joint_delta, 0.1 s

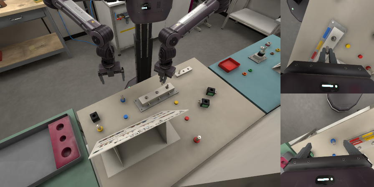R joints 112 57 -128 109 -68 5 139, 443 -292 1005, 0 0 -100, 0 100 0, 110. L joints 96 8 -112 84 -70 8 121, 483 3 979, 0 1 -100, 70 71 0, 10. Torso joints 837. Base. Camera 1006 -223 1620, -58 9 -81, 18 98 -2

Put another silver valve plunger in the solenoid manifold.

R502500501502497501502500 L482427492393503520516490 T497 B500500500
